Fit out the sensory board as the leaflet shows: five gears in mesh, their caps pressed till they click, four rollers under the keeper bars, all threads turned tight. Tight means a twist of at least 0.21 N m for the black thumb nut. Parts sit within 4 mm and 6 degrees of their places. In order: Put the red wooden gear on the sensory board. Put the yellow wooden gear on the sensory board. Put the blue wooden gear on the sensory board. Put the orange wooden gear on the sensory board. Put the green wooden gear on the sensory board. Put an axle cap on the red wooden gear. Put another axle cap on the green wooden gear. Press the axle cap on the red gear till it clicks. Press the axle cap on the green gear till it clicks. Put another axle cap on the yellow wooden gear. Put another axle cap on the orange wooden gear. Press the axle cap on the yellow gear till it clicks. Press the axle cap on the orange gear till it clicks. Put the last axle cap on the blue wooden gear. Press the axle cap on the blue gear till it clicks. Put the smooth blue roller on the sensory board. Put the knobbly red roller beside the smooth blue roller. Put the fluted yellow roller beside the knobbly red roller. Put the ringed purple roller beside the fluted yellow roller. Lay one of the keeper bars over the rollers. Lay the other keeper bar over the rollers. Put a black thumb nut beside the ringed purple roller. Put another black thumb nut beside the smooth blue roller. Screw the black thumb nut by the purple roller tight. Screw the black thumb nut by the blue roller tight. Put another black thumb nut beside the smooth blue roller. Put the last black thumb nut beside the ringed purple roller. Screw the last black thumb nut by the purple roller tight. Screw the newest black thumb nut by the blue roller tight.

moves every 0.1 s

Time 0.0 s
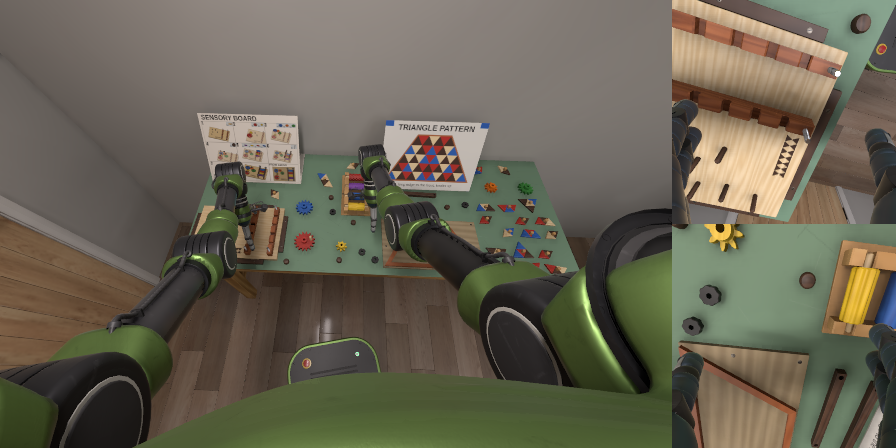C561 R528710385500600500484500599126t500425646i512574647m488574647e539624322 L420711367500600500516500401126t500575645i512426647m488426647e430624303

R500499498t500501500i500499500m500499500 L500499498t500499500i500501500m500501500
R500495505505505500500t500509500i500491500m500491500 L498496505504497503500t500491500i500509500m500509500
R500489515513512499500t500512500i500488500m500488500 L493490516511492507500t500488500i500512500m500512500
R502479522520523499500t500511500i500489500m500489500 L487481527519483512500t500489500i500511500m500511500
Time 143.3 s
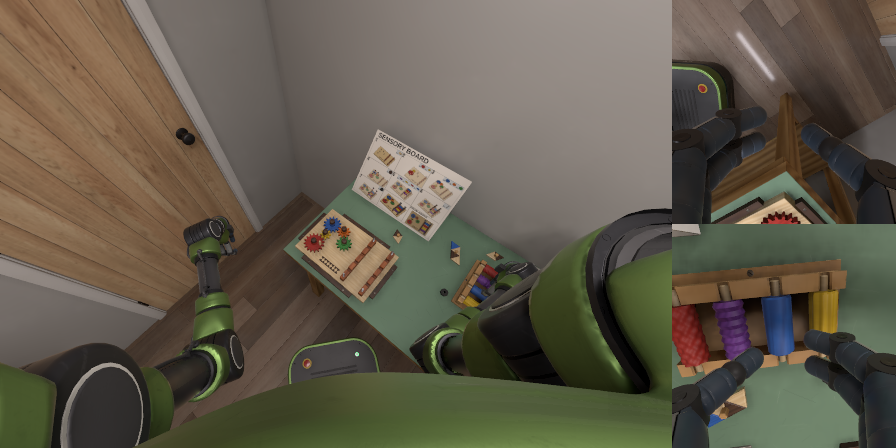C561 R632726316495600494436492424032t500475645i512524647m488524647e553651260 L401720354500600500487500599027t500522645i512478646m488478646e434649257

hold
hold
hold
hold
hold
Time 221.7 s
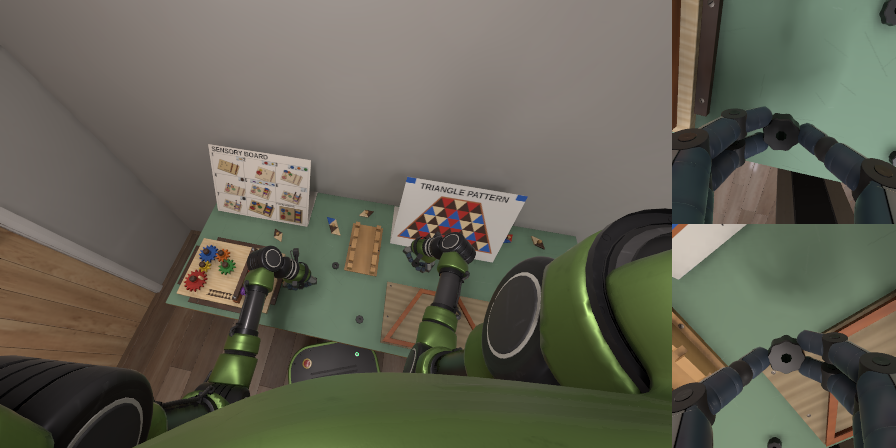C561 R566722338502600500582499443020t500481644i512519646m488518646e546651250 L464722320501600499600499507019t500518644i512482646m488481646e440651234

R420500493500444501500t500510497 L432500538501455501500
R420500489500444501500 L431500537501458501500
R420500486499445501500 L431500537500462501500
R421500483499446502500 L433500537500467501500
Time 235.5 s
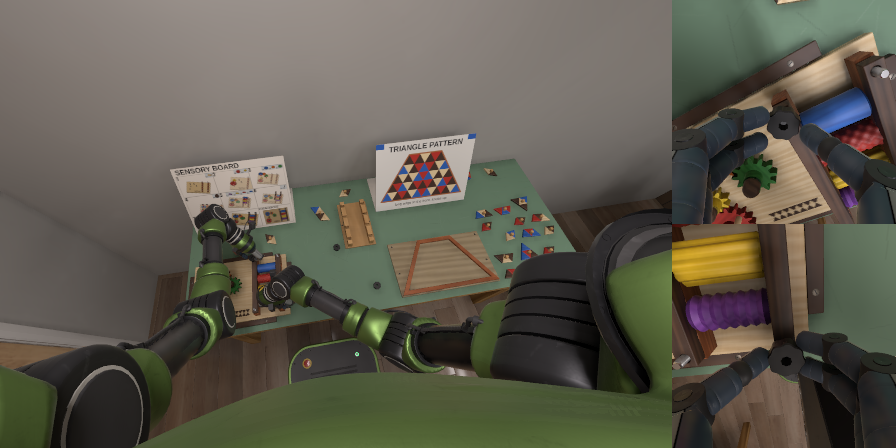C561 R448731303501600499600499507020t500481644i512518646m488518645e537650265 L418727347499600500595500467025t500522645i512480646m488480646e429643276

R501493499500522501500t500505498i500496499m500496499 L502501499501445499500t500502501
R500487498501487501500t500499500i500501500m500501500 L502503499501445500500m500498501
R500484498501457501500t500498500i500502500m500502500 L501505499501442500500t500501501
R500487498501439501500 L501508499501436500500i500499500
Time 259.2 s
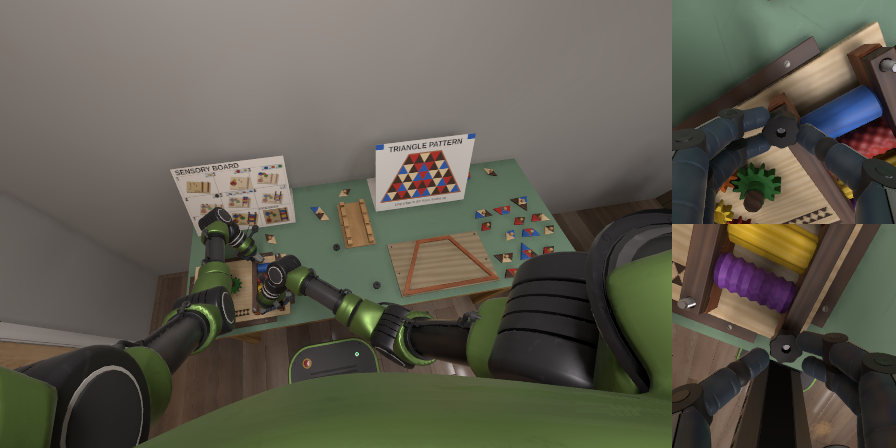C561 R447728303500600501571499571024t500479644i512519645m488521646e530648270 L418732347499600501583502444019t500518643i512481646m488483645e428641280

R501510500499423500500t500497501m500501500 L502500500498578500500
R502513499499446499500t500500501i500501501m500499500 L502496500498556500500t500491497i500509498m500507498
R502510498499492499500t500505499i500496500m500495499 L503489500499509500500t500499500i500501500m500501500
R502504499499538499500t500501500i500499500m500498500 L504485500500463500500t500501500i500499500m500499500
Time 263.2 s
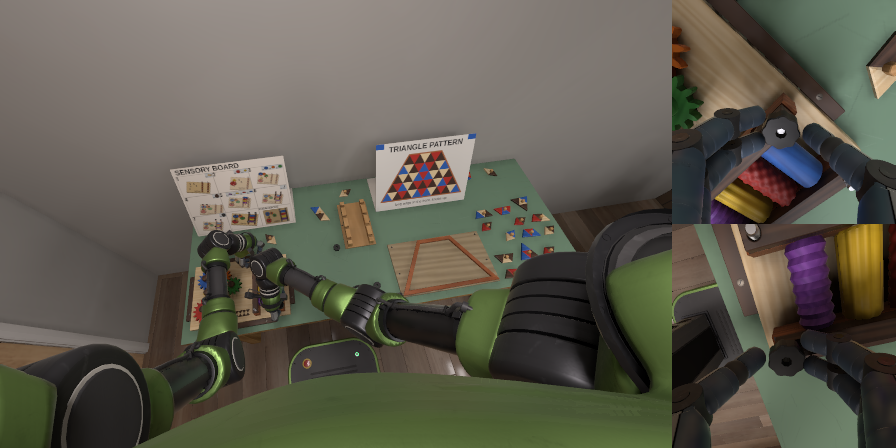C561 R448731302499600500497500600029t500477646i512522646m488523647e516642278 L419732347500600500568500573029t500524645i512477647m488478647e436650256

R502500499500499500500
hold
hold
R501500500500525499500t500503500i500497500m500497500 L499500500500525500500t500497500i500503500m500503500
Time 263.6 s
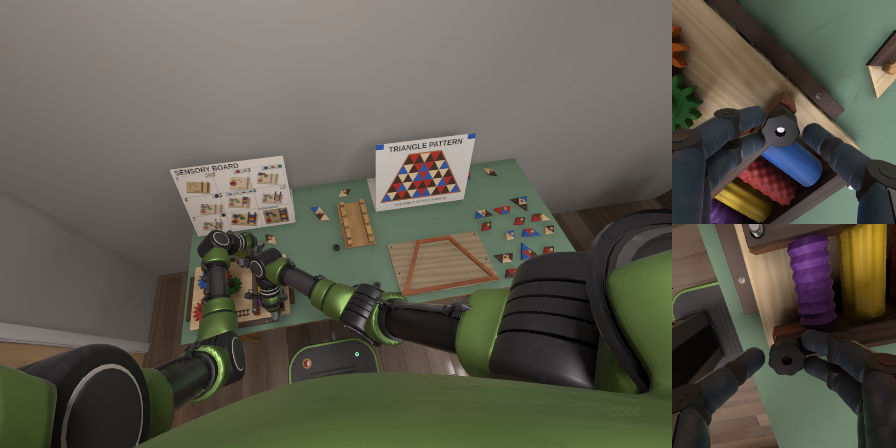C561 R447731303499600500496500600029t500476645i512522646m488523647e515642278 L419731347499600500568500573029t500524645i512477647m488478647e435650256

R501500501501550499500t500505500i500496500m500495500 L498500500499550500500t500495500i500505500m500505500
R502500500500569499500i500496500 L499499500499570500500
R501499500500575500500t500503499m500497499 L501499500499575500500t500497499i500502499m500502499
R501499500500577501500t500510497i500494498m500493498 L502498499499577499500t500492497i500504498m500505498
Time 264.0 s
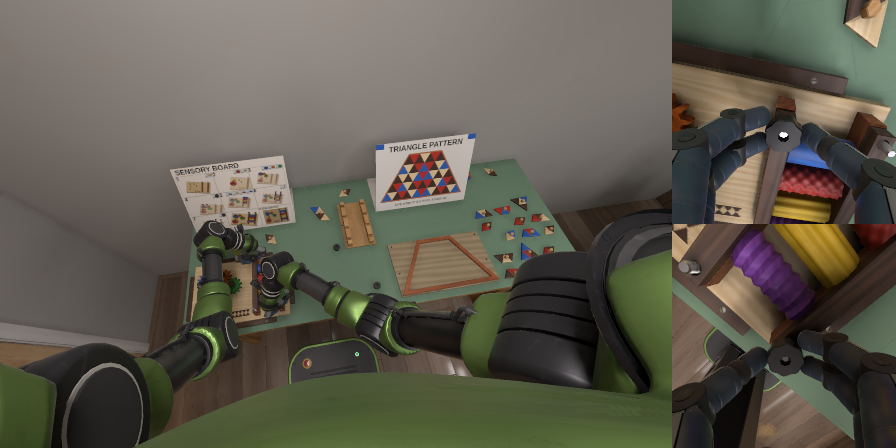C561 R448732303501600500558499582023t500479646i512519647m488519647e526647273 L418732347499600500599501516023t500521646i512481646m488481647e430646268

R501499500501576501500t500516494i500489496m500489496 L501498499499576499500t500489496i500506498m500507498
R501499499501569501500t500515494 L501498499499569499500t500489496i500506498m500508498
R500498499501561502500t500515494 L501497499499562500500t500488495i500507498m500509497
R500497499501548502500t500510497i500493498m500494498 L501497499499556500500
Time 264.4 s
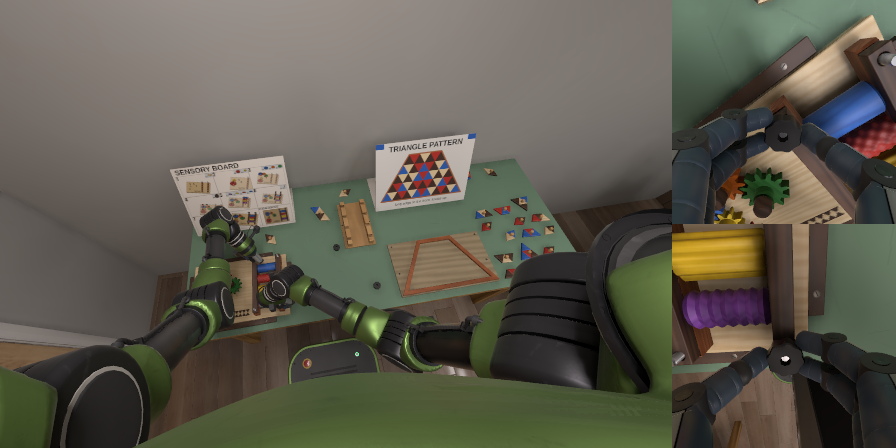C561 R448732303502600499599498512020t500481645i512518646m488517646e536650265 L418732347500600501579501439020t500520645i512483645m488482646e428640282

R500492499501515502500t500502500i500498500m500498500 L500497499499556500500t500487496i500507498m500510497
R501486499501480501500t500499500i500501500m500501500 L500497499499556501500
R501484499501452500500t500498500i500502500m500503500 L499494498499538501500t500493498i500502499m500507498
R500488499501436500500t500499499i500503500 L497488497499497502500t500499499i500496501m500502499
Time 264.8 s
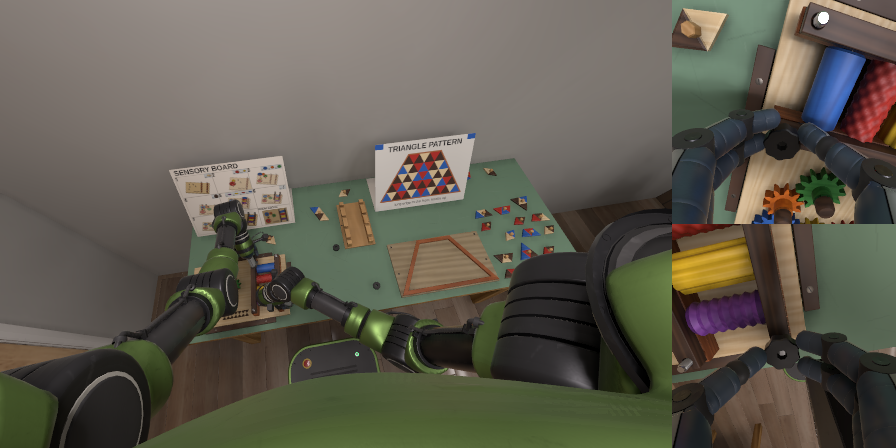C561 R447729303501600500599499516024t500477646i512518646m488518646e536650264 L419732346501600501530500405018t500519645i512489644m488480647e429637287

R499495498500428500500i500503500 L495484498499458501500t500502499i500493501m500501499
R498498498499424500500t500499500m500503500 L497487499500434501500t500504500i500493501m500500499
R499502498499422500500i500502500 L499493498500425500500
R500509498498422500500 L501498499500423500500i500496501m500497500
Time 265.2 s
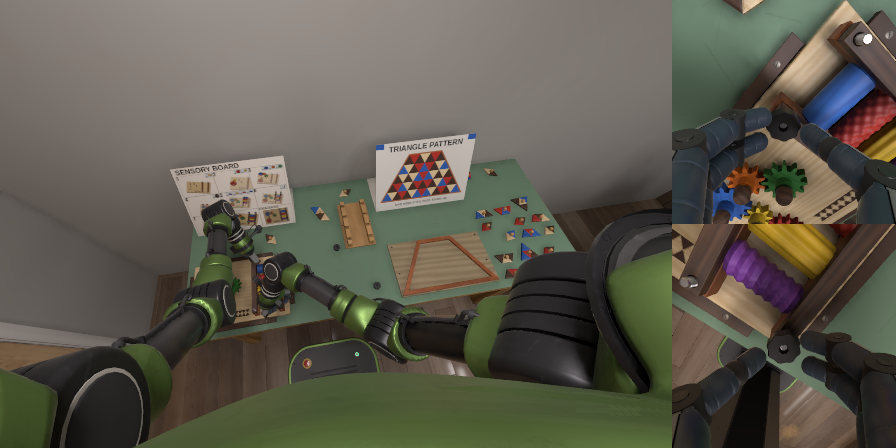C561 R448728303500600502553498585028t500477645i512521646m488521646e527647272 L418728347499600500578501438024t500522645i512481645m488480646e429641280

R502513498498445500500i500501500 L503500499500423499500i500497501
R502510499498492499500t500506498i500495499m500495499 L503502500501423499500i500497501
R502504499499538499500t500502500i500498500m500498500 L503505499501423499500t500501500i500498501
R501500499500565500500i500496500m500496500 L502509499501423500500
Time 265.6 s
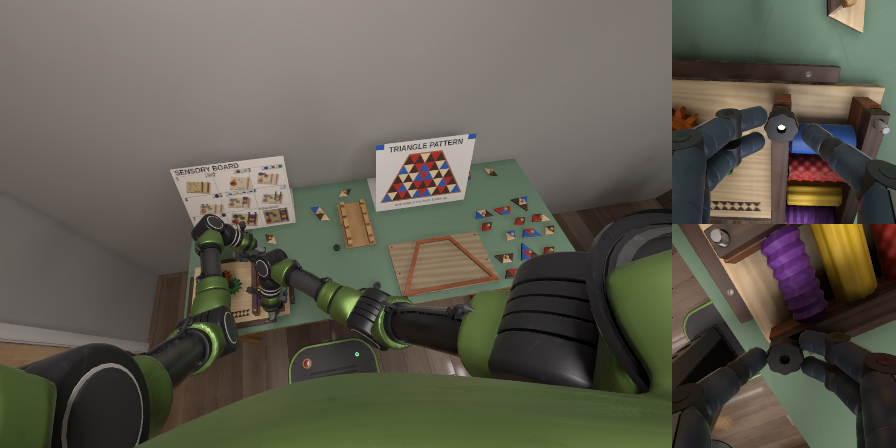C561 R448732303501600500528500596024t500478645i512519646m488520646e521644276 L418729347499600499597501522028t500523645i512478646m488478646e431647266

R501499499501574500500t500506498i500497499m500497499 L502510499502445500500t500496500i500504500m500504500
R501499499501577501500t500516494i500490497m500489497 L502507499502492500500t500496500
R500499500501574501500t500522490i500484494m500485494 L501503500502534500500i500499500m500504500
R500499500500567502500t500520491i500485494m500488495 L501501500501555500500t500499500i500502500m500501500
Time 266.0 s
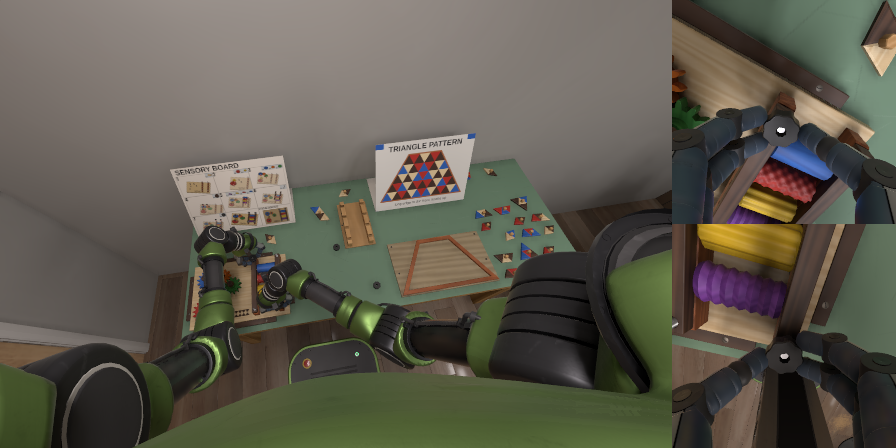C561 R447732304502600501591498541019t500481644i512518646m488516645e533649268 L418731347500600500587500549023t500520645i512478647m488481646e432648263

R501499500501559502500t500520492m500488495 L501500500500557500500t500493497i500507498m500505498
R501495500501536502500t500510497i500493498m500494498 L501499500500556500500t500487494i500513496m500510496
R501490499501500501500t500499500i500501500m500500501 L502499500500556500500t500485493i500513495m500512495
R500485499500468501500t500498500i500502500m500502500 L502498500500557500500t500485494i500513496m500513496
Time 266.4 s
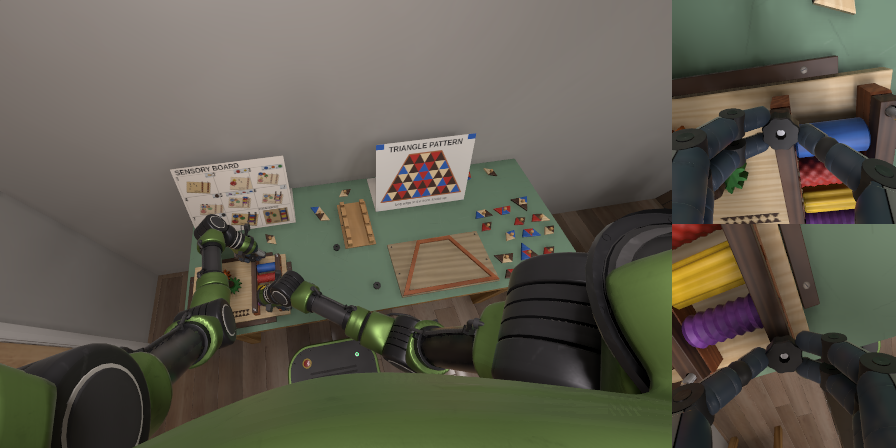C561 R448731303501600500600499495021t500480645i512518646m488516645e538650264 L418732346500600500599500485019t500518644i512481646m488482645e429644273

R500485499500445500500i500502500m500502500 L501498500500562500500t500485494i500513496m500513496
R500490499500433501500 L501498500499569500500t500484494i500514495m500514495
R501496499499426501500i500502500m500503500 L501498500499575500500
R500499499499423501500t500499501i500502501m500504501 L501497501499574500500t500486495i500512496m500511496
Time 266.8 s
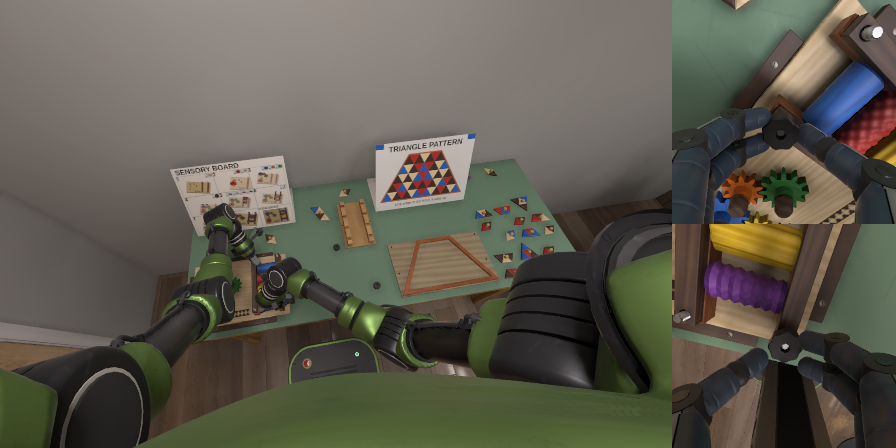C561 R448728303501600501580498561023t500479644i512520646m488518645e532649269 L418732346500600501562501421019t500518644i512482646m488483645e428639285

R501505499499422500500t500498501i500502501m500504501 L502491501499538500500t500494498i500505499m500505499
R501512498499426499500t500500501i500499500m500500501 L503484501499489500500t500500499i500499500m500499500
R502512498498463499500i500499500m500500501 L503483500500449501500t500501500i500498500m500498500
R501507497499512499500t500505499i500496499m500497499 L502487500500431500500
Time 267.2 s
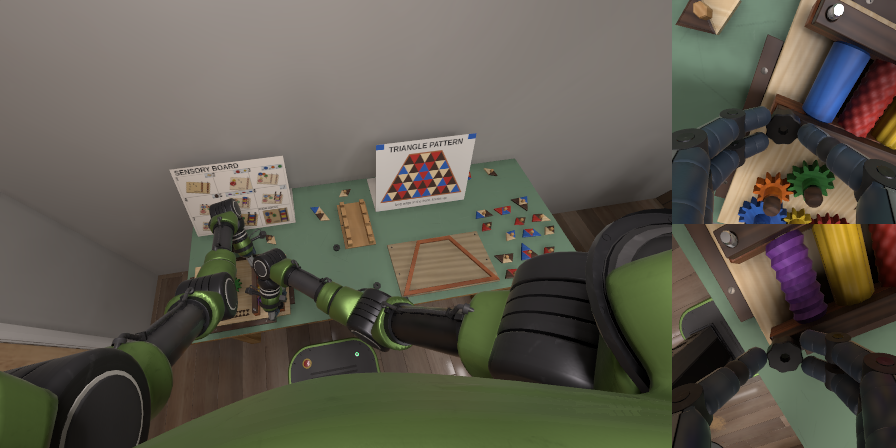C561 R447731302500600501512499599026t500478645i512521646m488521646e518643276 L418729346500600500553500415021t500519644i512481646m488481646e430639283

R502502498500552499500t500513496i500490497m500490497 L502495498500425500500t500501500m500498500
R502500499500570500500t500517493i500486495m500486495 L502499498500423500500t500502501i500498501m500497501
R502499499500576501500t500517493i500486495m500486495 L503505499501423500500t500503501i500498500
R502499499500577501500t500517493i500484495m500485495 L502512499501425499500t500501501i500502500m500501500
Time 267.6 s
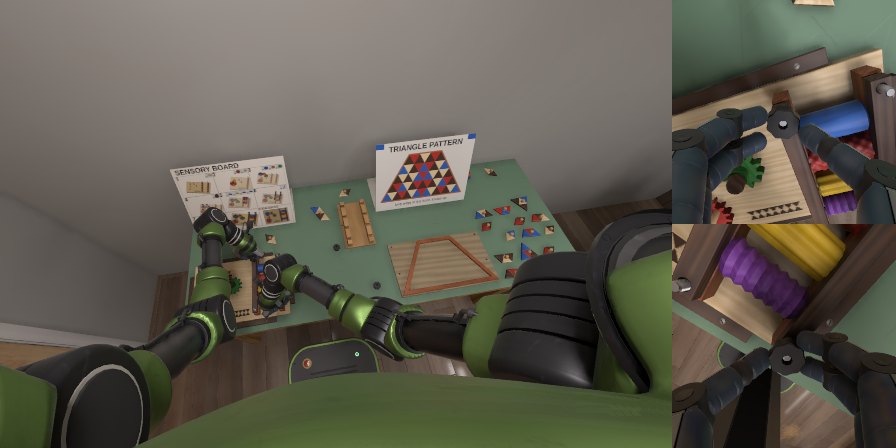C561 R447732303501600501571499570020t500482644i512518646m488519646e528648271 L418728347499600499599501487025t500521645i512479647m488479646e429644272

R501499499500571501500i500485495 L501513499501443499500t500497501i500505500m500505500
R501499499500563502500i500486495m500487495 L501508499501467499500
R501498498501553502500t500513495i500489496m500490497 Lt500501500i500501500m500501500
R501493498501522501500t500505499i500496499m500496499 Lt500493497i500505498m500506498
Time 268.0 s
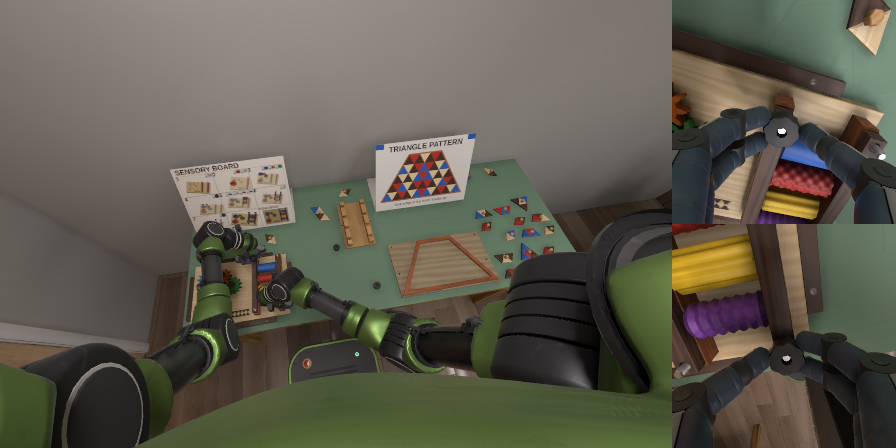C561 R447732304501600500600499501020t500481644i512518646m488518646e537650264 L418731347500600499593500536023t500521646i512481647m488480647e431647265

R501488497501487501500t500499500i500501500m500501500 Lt500483493i500512495m500513495
R500485497500457500500t500499500i500502500m500502500 Lt500476488i500518492m500520492
R500487498500439500500t500499500 Lt500478489
R500493499499429500500t500499500i500502500m500502500 Lt500478490i500518493m500520492
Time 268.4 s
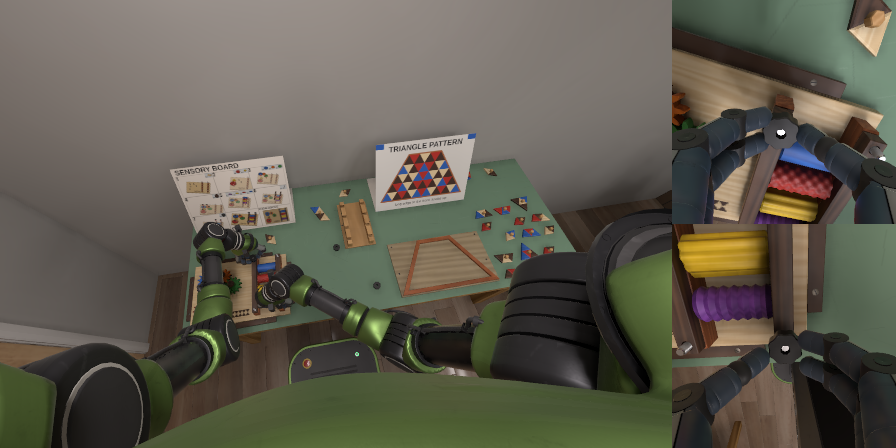C561 R447728303501600501595498531023t500480645i512519646m488520646e536650266 L418732347500600500593500537019t500518644i512482646m488481646e431647264

R501497499499425500500t500498500m500502500
R500501499499423500500t500498500i500502500m500502500
R501508499499423500500t500498500i500502500
R501513498498438500500t500503501i500496501m500496501
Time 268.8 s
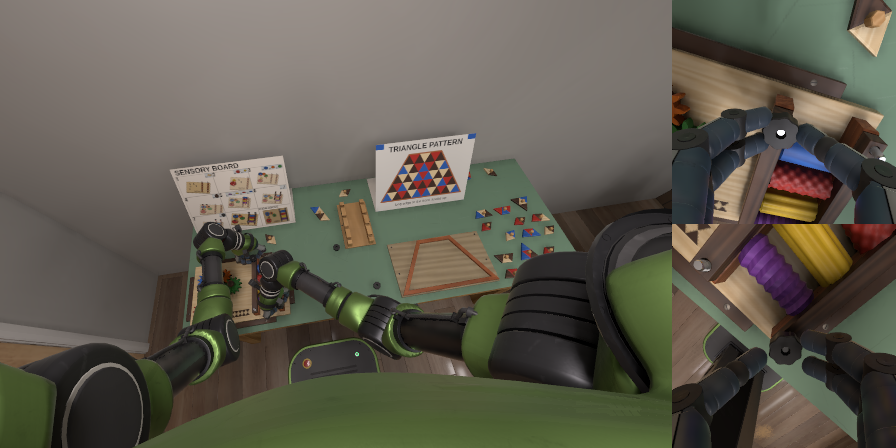C561 R447729303500600502537498593027t500478645i512522646m488522646e523646274 L418732347500600500593500537019t500518644i512482646m488481646e431647264

R502511498498482499500t500504499i500496499m500497499
R501506498499529499500t500512496i500490497m500491497
R502501499500562499500t500514494i500489496m500489496
R502500499500574500500t500514494m500488496
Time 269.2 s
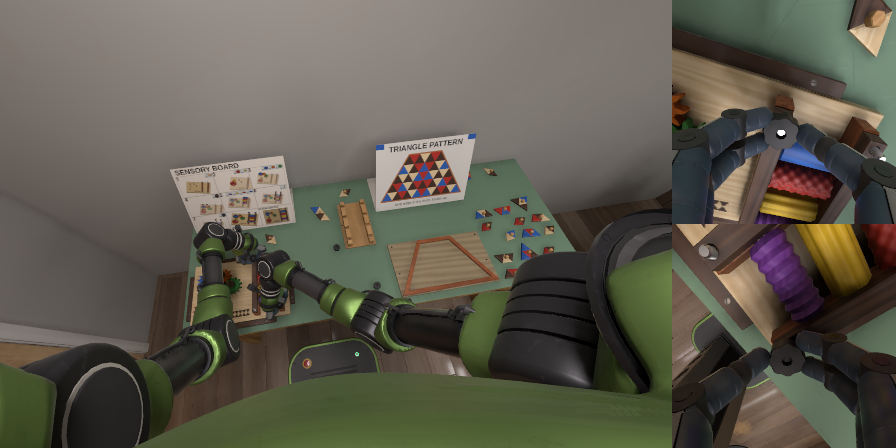C561 R447732303501600501542499591021t500481644i512518646m488520646e523646274 L419732347500600500593500537019t500518644i512483646m488481646e432647264

R502500499500577501500t500517493i500488496m500485495
R502500499500575501500
R502499498500569501500t500517493i500488495m500483494
R502499497500562501500i500489496
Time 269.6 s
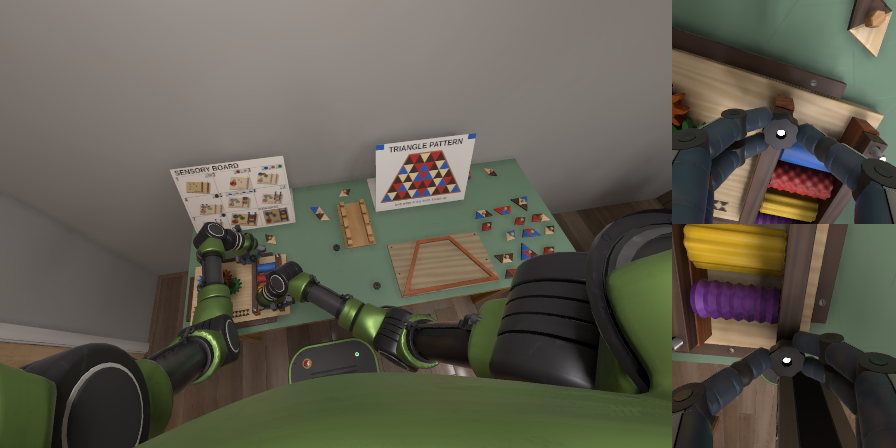C561 R447732304502600500596498527018t500482644i512515645m488520646e534649266 L418732347500600500593500537019t500518644i512483646m488481646e431647264

R501497496501543502500t500510496i500494498m500489497
R501492496501508502500t500502499i500500501m500498499
R501486496500475501500t500499500i500502500m500501500
R501485497499450500500t500499500i500502500m500502500
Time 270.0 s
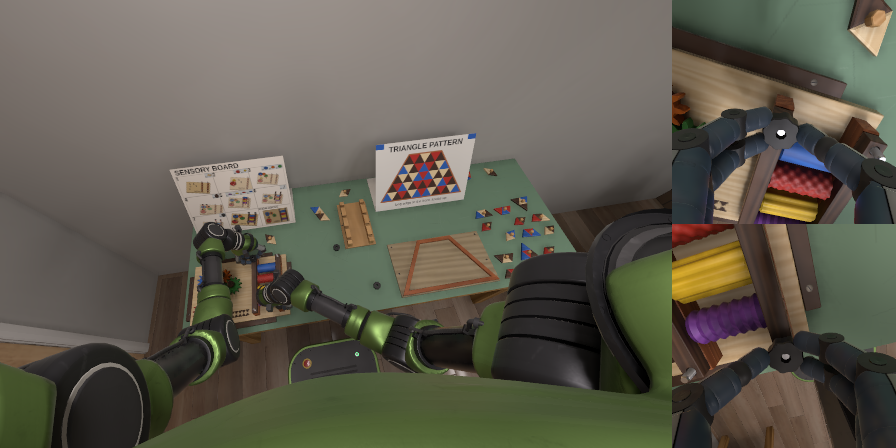C561 R447730303501600500600499505022t500480644i512517646m488520646e538650264 L418732347500600500593500537019t500518644i512483646m488481646e431647264

R500489498500436500500
R500496499500428500500i500504500
R500498499499424501500t500498501i500505501
R500503499498423500500t500497502
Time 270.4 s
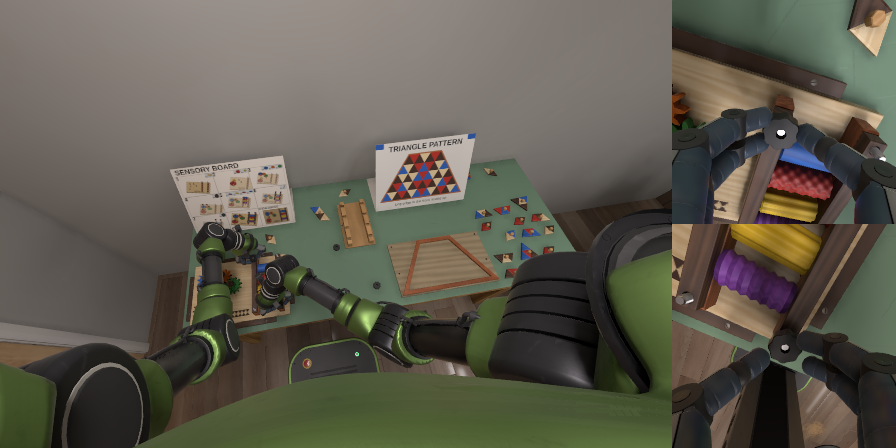C561 R447728303501600502567498574024t500480644i512519646m488521646e529648270 L418732347500600500593500537019t500518644i512483646m488481646e431647264

R501511499498423499500i500501501
R501513498498454499500t500503501i500497501m500496501
R501509498499502499500t500504500i500496500
R501503499500546500500t500501500i500499500m500499501
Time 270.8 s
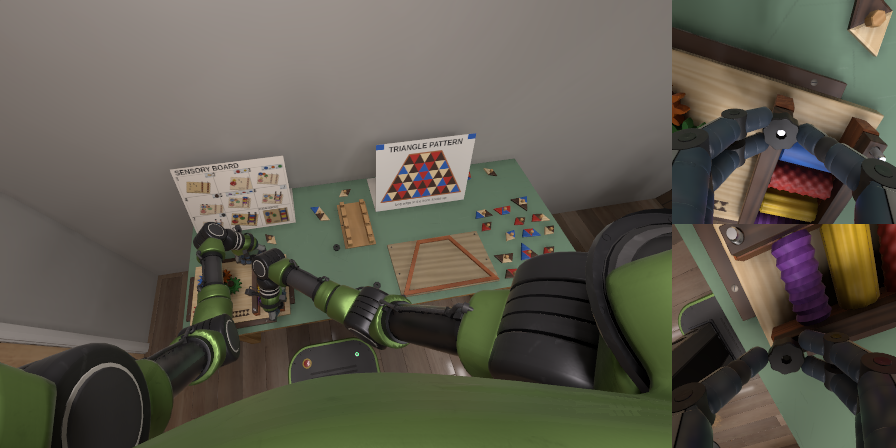C561 R447731303500600501515499599024t500479646i512519647m488520647e519643277 L419732347500600500593500537019t500518644i512483646m488481646e432647264

R502501499500569500500t500507497i500495498m500495498
R502500499500576501500t500514495i500490497m500490496
R501499499500577501500t500513495i500491497
R500499499500572501500t500505499i500497499m500497499
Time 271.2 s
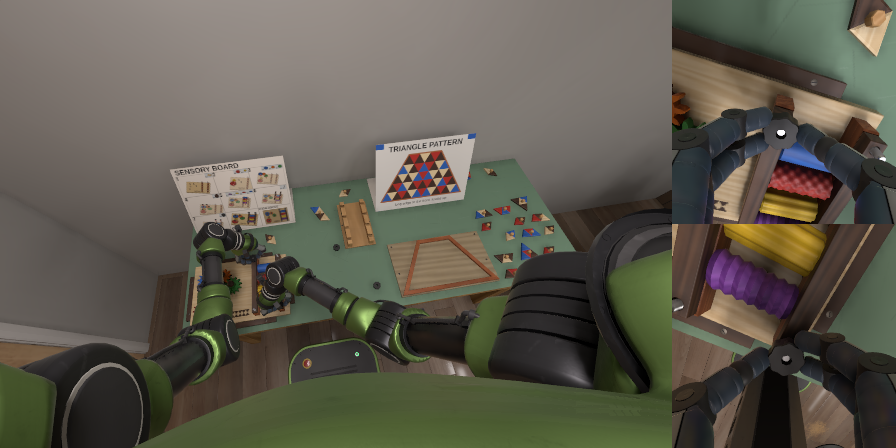C561 R447732303501600501583498556020t500481645i512516646m488519646e530648269 L418732347500600500593500537019t500518644i512483646m488481646e431647264

R501499499500565501500t500498501i500502501m500502501
R503499497500559501500t500496501i500505501m500502501
R502499496501543502500t500495500i500506500m500503500
R500499498502525502500i500504500
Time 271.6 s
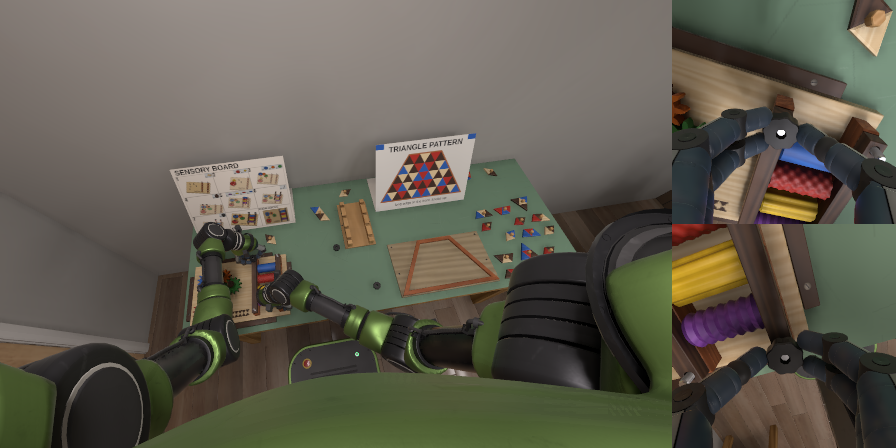C561 R447732303501600499599499490026t500478646i512520647m488522647e538650263 L418732347500600500593500537019t500518644i512483646m488481646e431647264

Rt500498500m500502500
hold
hold
R501499499500500500500
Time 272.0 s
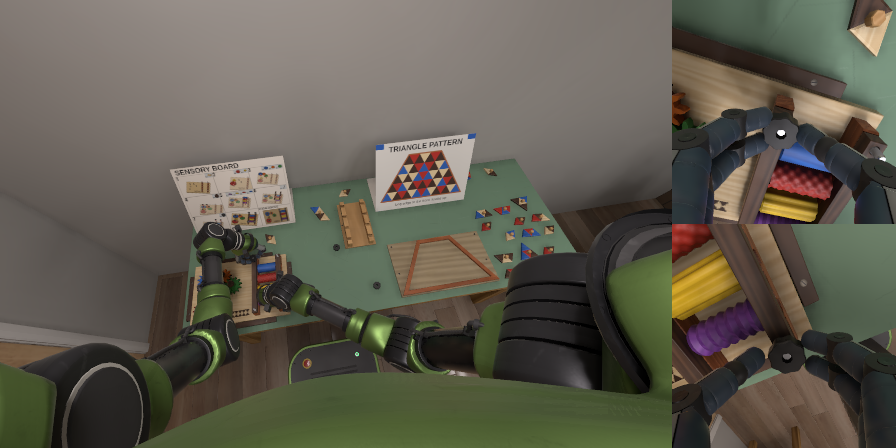C561 R447732303500600500598500482030t500476646i512522647m488524647e538650263 L418732347500600500593500537019t500518644i512483646m488481646e431647264

R501498499500495500500 L501499499500506500500
R502492499499478500500 L501500499500522500500
R502487499499461500500 L501500499500540500500
R501486499499445500500m500499500 L501499499500542500500
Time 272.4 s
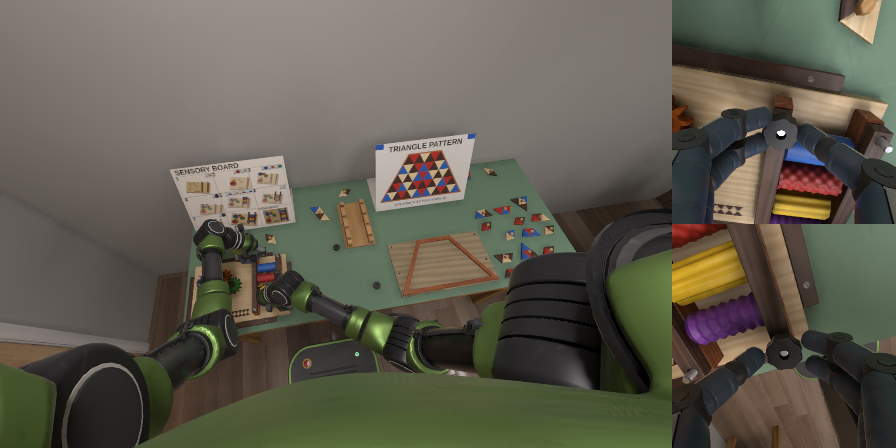C561 R447730303501600500600499501030t500476646i512522647m488524647e538650264 L418732347500600500598500518019t500518644i512482646m488481646e430646268

R500490499500435501500 L501499498500529500500
R500495499500428501500
R500498498499424501500i500501500
R500503498499423500500
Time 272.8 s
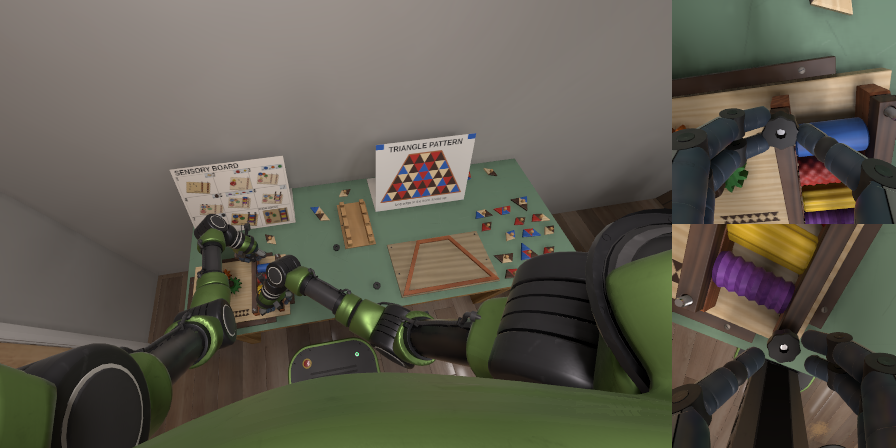C561 R448728303500600501569499572030t500476646i512522647m488523647e530648270 L418732346500600500600500493019t500518644i512481646m488483646e429645272

R500510499499423499500m500499499
R501513499499450499500t500505500i500495500m500494499
R501509499498497499500
R502504499499542499500t500501500i500499500m500499500
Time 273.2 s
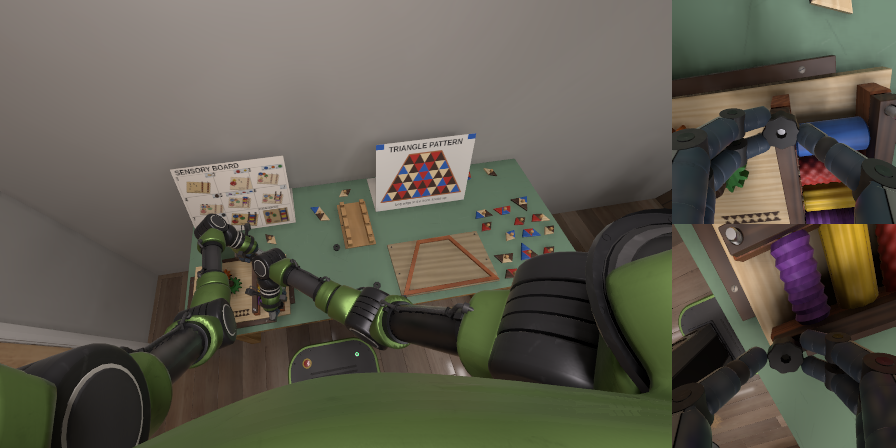C561 R448731303500600500515500599024t500479646i512520647m488520646e519644277 L419732346500600500600500493019t500518644i512481646m488483646e429645272

R502501499500567500500t500505498i500496499m500496499
R502500499500575500500t500510496i500494498m500492498
R501499499500577501500t500513495i500491497m500490497 Lt500479491i500521492
R500499500500573501500t500513495i500491496m500489496
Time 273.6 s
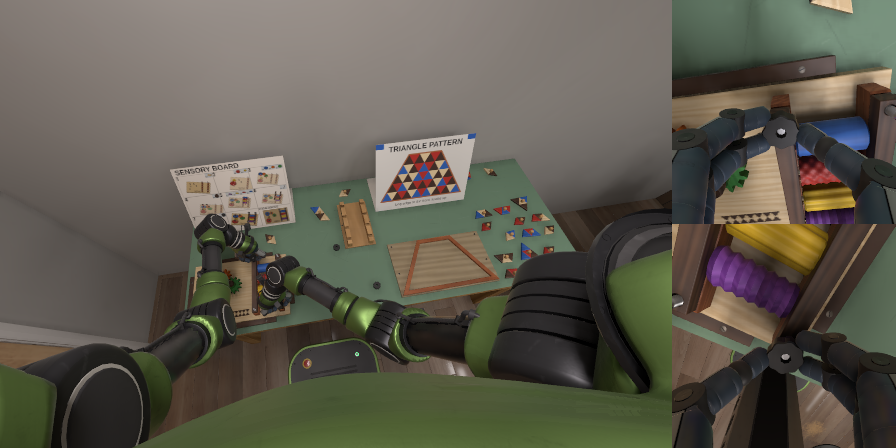C561 R447732303501600500582499558020t500481645i512517646m488518646e530648270 L418732347500600500600500493019t500518644i512481646m488483646e429644272

R501499499500566501500i500492497m500491497
R502499498500559501500t500512496i500493498
R501495497501533501500t500505499i500498500m500495499
R501490498501497501500t500499500i500501501m500499500
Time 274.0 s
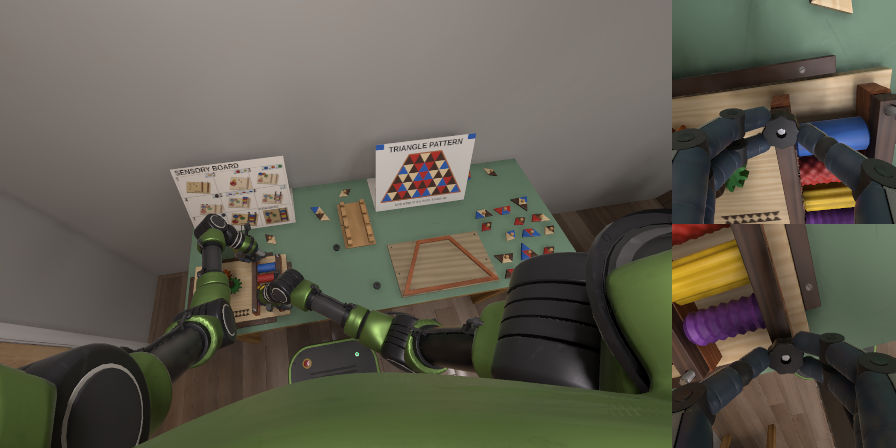C561 R447731303501600499600499494020t500481645i512516646m488519646e538650264 L418732346500600500600500493019t500518644i512481646m488483646e429644272

R501486498501465501500t500498500i500503500m500502500
R501487498500444501500t500498500i500503500m500503500
R500492499500432501500m500503500
R500497499499426501500i500503500m500503500
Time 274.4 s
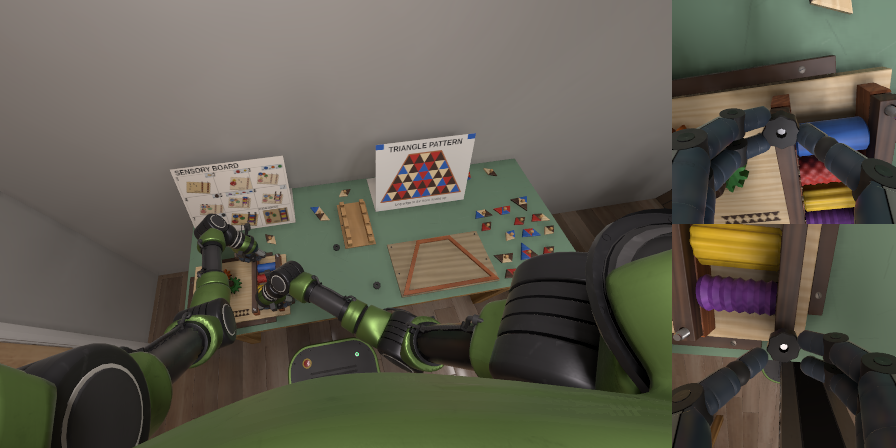C561 R448728303501600501590499544025t500478645i512519646m488521646e534650267 L418732347500600500600500493019t500518644i512481646m488483646e429644272

R500499499499423501500t500498500i500503500
R500506499499423500500
R501512499499426499500t500502500i500497500m500497500
R501512498499446499500m500495500
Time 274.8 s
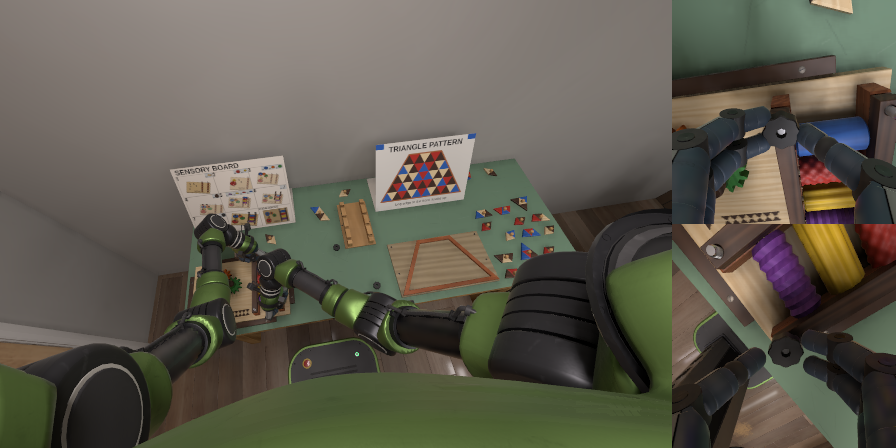C561 R447730303499600501523499597028t500477645i512522646m488522646e521645276 L418732347500600500600500493019t500518644i512481646m488483646e429644272

R502506498499470499500t500504500
R502502499499489499500t500504500i500496500m500501500
R502500499i500501501
Rt500506498i500495498m500493498
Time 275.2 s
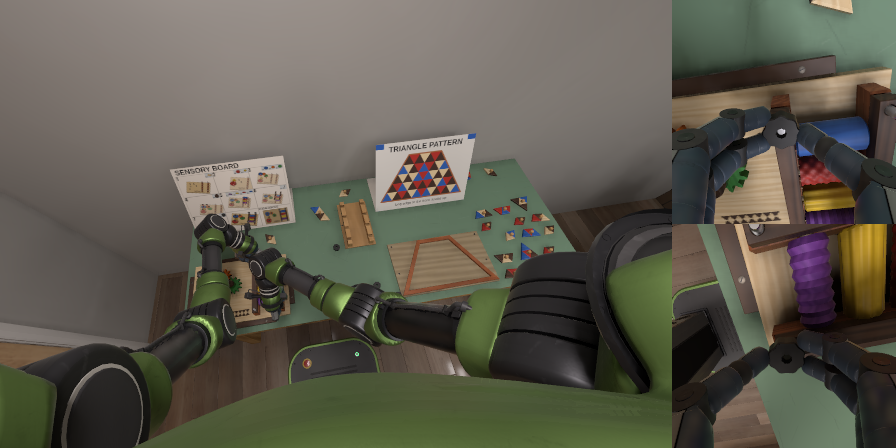C561 R447731303500600500496500600023t500481645i512519647m488521647e515642279 L418732347500600500600500493019t500518644i512481646m488483646e429644272

Rt500513495i500489496m500486496
Rt500515493i500486494m500483494
Rt500515494i500486495m500484495
hold
Rt500517493i500485495m500483494
Rt500519491i500483494m500481493
Rt500522490i500482493m500480492
hold
Ri500482493
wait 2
R501499500500517500500
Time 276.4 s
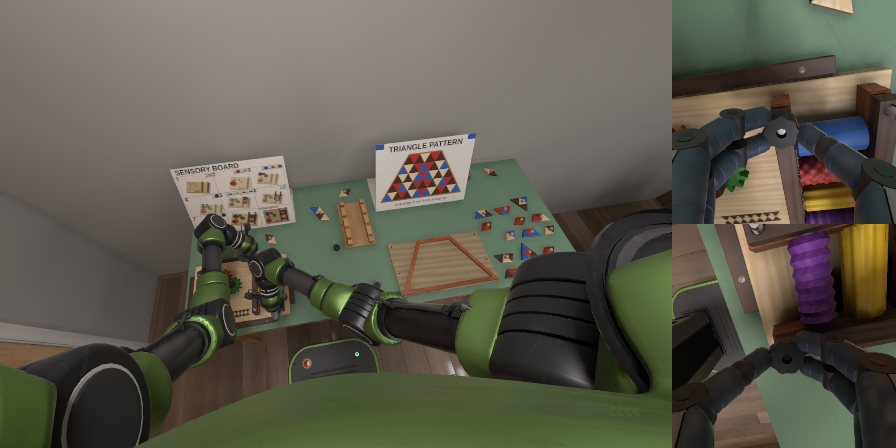C561 R448731303500600500496500600018t500483644i512517646m488519646e515642279 L419732347500600500600500493019t500518644i512481646m488483646e429644272

R501499500500535500500
R501499500500549500500t500519492i500484494m500482494
R501499500500550501500t500520491i500484494m500481493
R502499499500537501500t500522490i500483493m500480492
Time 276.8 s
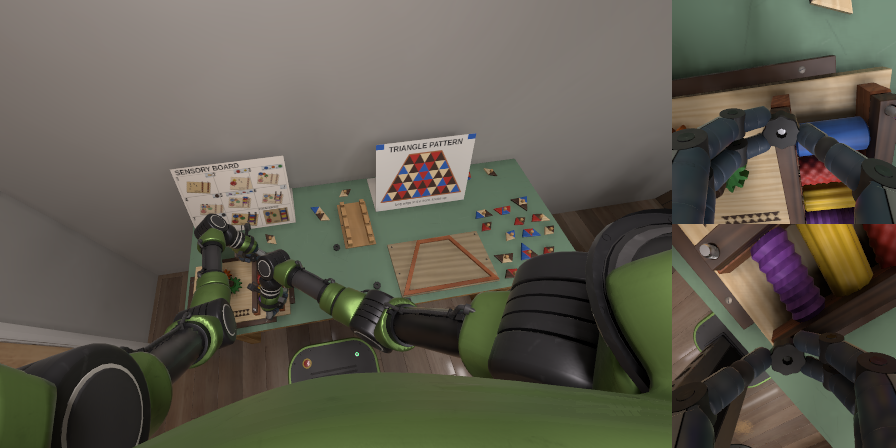C561 R447731303500600500540500592018t500482644i512516646m488519646e522645275 L419732347500600500600500493019t500518644i512481646m488483646e429645272

Rm500479492
Ri500486494m500478491
hold
hold
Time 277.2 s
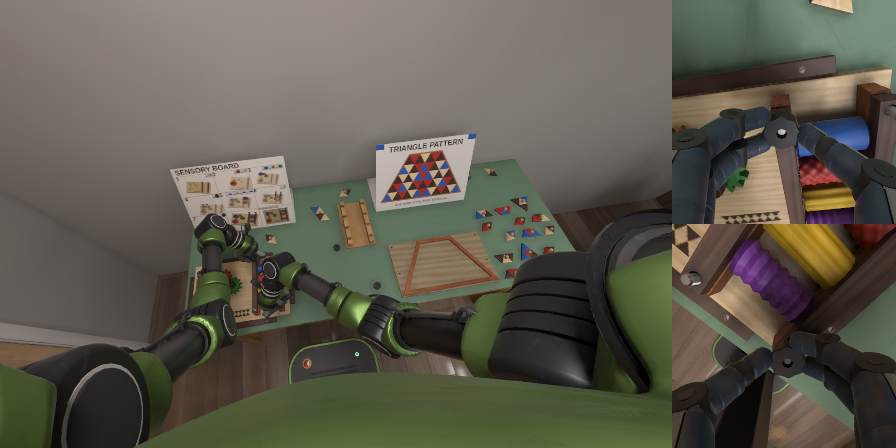C561 R447731303500600500555500584017t500483644i512513645m488520647e526646273 L419732346500600500600500493019t500518644i512481646m488483646e430645272

L501499500500517500500
Rm500477491 L501499500500532500500
L501499500500532500500
Li500521491m500515494
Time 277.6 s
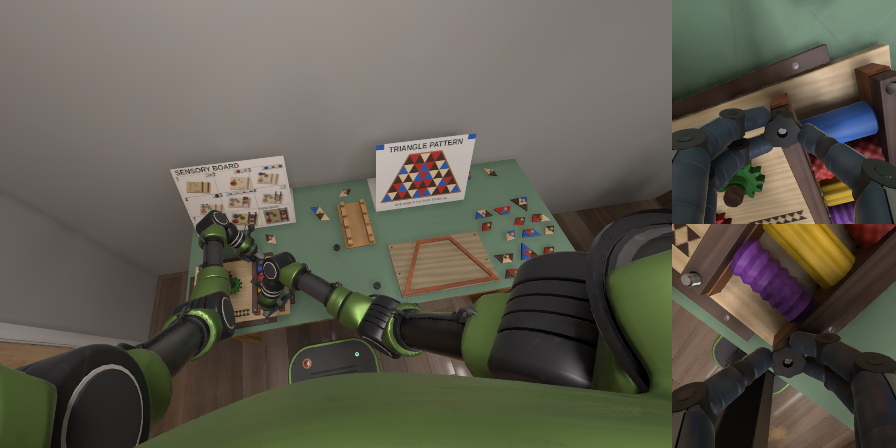C561 R447731303499600500555500584017t500483644i512513645m488520647e526647273 L419732346500600500595500468018t500518644i512481646m488486645e429643276

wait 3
Rt500511495i500494497m500488496 Lt500489496i500511496m500507497
Rt500499500i500499500m500499500 Lt500501500i500501500m500501500
Rt500498500i500501500m500501500 Lt500502500i500499500m500499500
Rt500497500i500502500m500502500 Lt500502500i500498500m500497500
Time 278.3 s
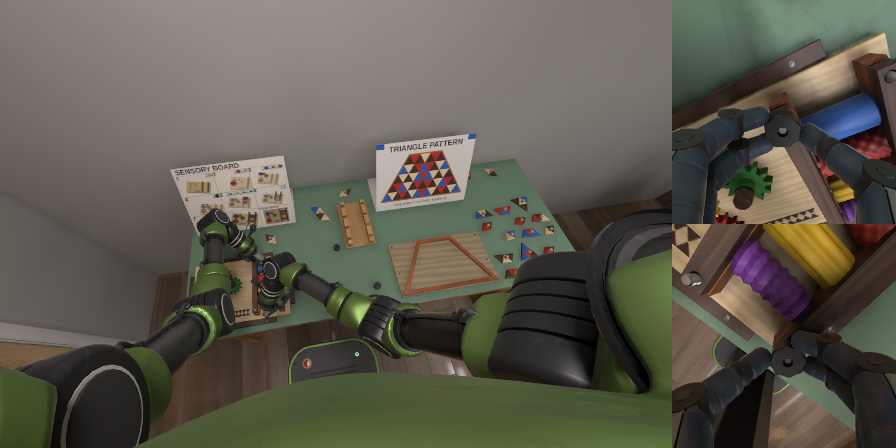C561 R447731303499600500555500584020t500481644i512515646m488522647e526647273 L419732346500600500593500463021t500520644i512480646m488485645e429642277

Rt500497500i500504500m500503500 Lt500502500i500497500m500497500
Li500498500
Rt500499500i500504500m500502500 Li500499500
Ri500502499m500500499
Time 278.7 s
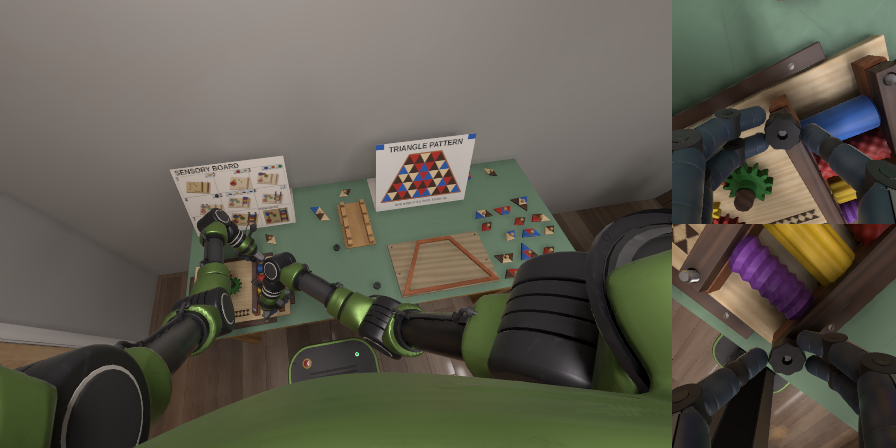C561 R448731302500600500555500583027t500478644i512519646m488525647e526647273 L419732346500600500593500462026t500522644i512477646m488481645e428642277

R503492500500502500500 L502495499
R503479503500503500500 L501487499t500499500m500501499
R512468515500511500500 L501479500t500504500i500496500m500495500
R525464531500522500500i500501500m500500501 L501475499t500505501m500493500
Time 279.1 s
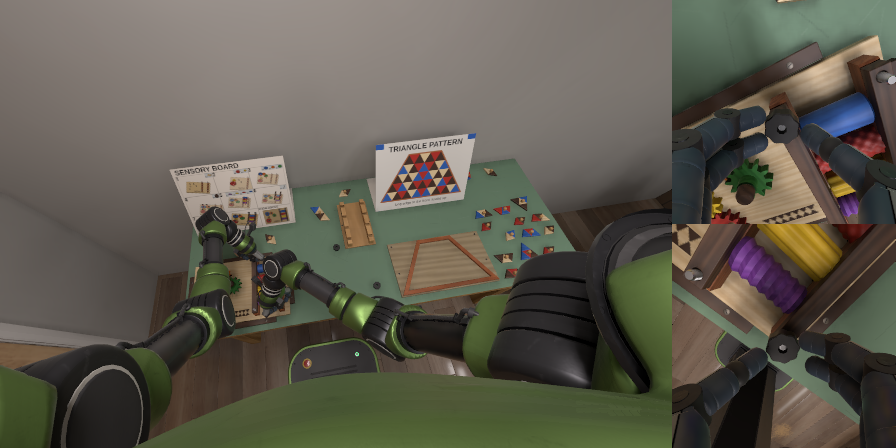C561 R448726304500600500559500581027t500478644i512520645m488524646e529648272 L418728346500600500593500462027t500522644i512477646m488480645e429643276

R540470547500536499500t500495501i500506501m500503501 L502478499
R548480557500547499500i500507501 Lt500503501m500496501
R551489561500554499500t500495501i500506501
R550495561501558500500
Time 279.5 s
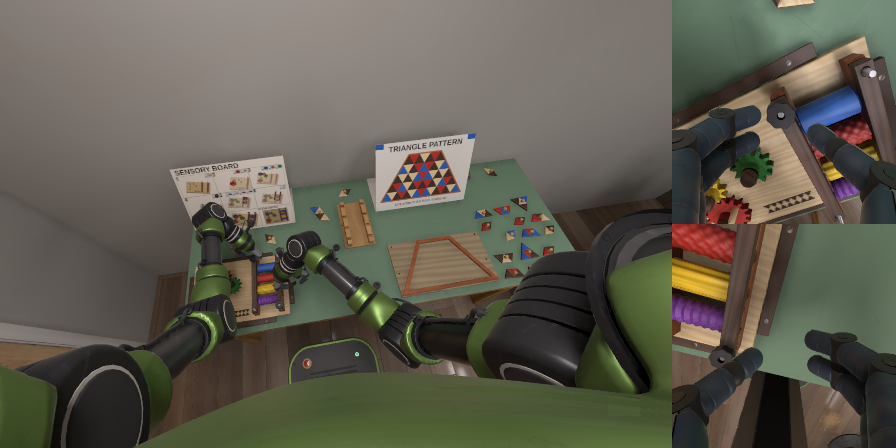C561 R462718321500600499590500544035t500474645i512525646m488526647e538650269 L418723346500600500593500462037t500527646i512474646m488473646e429644274

R549498560501560500500t500498500 Lt500501500i500499500
R549501559501560500500
R549504560501560499500 L500499499
R550508561501559499500
